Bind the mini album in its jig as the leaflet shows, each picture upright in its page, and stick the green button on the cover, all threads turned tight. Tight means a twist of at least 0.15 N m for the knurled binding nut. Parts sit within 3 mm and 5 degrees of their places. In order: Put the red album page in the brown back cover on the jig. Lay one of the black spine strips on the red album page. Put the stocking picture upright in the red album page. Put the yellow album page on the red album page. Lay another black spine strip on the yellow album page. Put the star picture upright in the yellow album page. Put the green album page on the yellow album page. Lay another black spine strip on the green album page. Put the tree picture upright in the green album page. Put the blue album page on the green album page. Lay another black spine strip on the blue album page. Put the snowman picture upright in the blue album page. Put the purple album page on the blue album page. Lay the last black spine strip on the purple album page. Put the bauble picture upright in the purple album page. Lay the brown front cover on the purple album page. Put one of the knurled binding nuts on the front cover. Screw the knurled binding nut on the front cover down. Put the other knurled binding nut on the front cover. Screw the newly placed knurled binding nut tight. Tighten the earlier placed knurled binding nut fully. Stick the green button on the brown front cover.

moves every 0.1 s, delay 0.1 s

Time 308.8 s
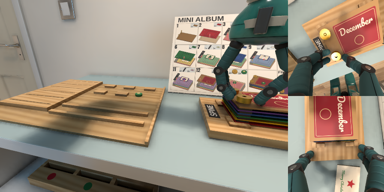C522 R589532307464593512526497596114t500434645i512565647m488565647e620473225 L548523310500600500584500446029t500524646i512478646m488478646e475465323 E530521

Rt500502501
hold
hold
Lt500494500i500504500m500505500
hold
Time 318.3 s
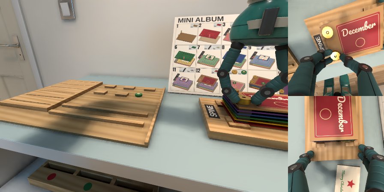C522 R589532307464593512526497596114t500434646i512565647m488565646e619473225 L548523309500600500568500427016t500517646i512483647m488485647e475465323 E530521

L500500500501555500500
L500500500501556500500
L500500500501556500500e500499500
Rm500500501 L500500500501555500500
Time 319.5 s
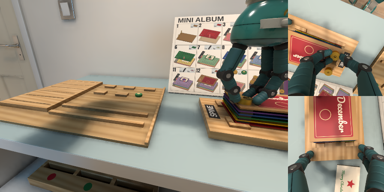C522 R589532307464593512526497596114t500433645i512565647m488565647e619473225 L548524310500600500402500518016t500517646i512482646m488485647e475467323 E530521

L500500500501555500500
Rt500503501 L500500500501555500500
L500500500501555500500
L500500499501556500500
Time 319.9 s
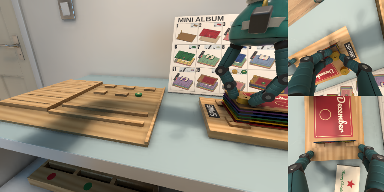C522 R589532307464593512526497596114t500433645i512565647m488565647e620473225 L548523310500600500439500579016t500517646i512483646m488485646e475466323 E530521

L500500499501556500500e500498500
L500500499501555501500
L500500500501555501500
Rm500499500 L500500500501555500500
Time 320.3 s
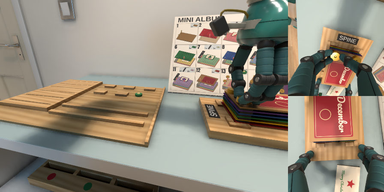C522 R589532307464593512526497596114t500434645i512565647m488565647e620473225 L548523310500600500528500596016t500517646i512484646m488485646e475466323 E530521

L499500499501555500500
L499500499501556501500e500498500
L500500500501556501500
L500500500501555500500
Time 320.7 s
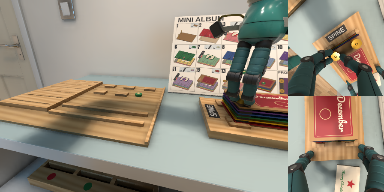C522 R589532307464593512526497597114t500433645i512565647m488565646e620473225 L548523310500600500585500553016t500518646i512484646m488485646e475467323 E530521

L499500500500543500500
L499500500500521500500
hold
Rt500503502
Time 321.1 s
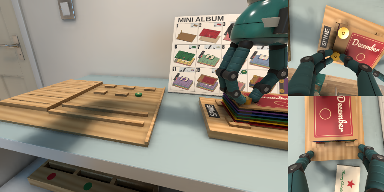C522 R589532307464593512526497596114t500434645i512565647m488565646e620473225 L548523310500600500600500495016t500517646i512484646m488485646e475467323 E530521

hold
Lt500497499i500501500m500501500
Rt500503501 Lt500499500i500500501m500501500
Rt500503500m500501500 L500500500500497500500t500501500i500498500m500498500
L500500500500494500500t500503500i500497500m500497500
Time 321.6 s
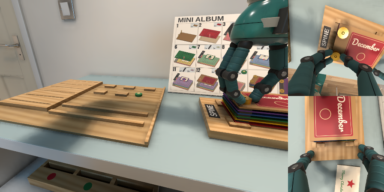C522 R589532307464593512526498597113t500434646i512565647m488565646e619473225 L548523310500600500600500497018t500519646i512484647m488485646e475467323 E530521

L500500500500482500500t500504500i500496500m500496500e500497500
L500500501499463500500t500505499i500495500m500494500
Rt500502500 L500500501499450500500t500503499i500497500
Rm500499500 L500501501499446500500i500498500e500498500
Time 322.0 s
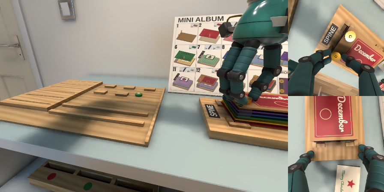C522 R589532307464593512526497597114t500434646i512565647m488566646e620473225 L548523310500600500590500544028t500524646i512479646m488479646e475467324 E530521

L500501500499445500500
L500500500499445500500i500499500
L500500500499445500500
L500500500499445500500e501498500
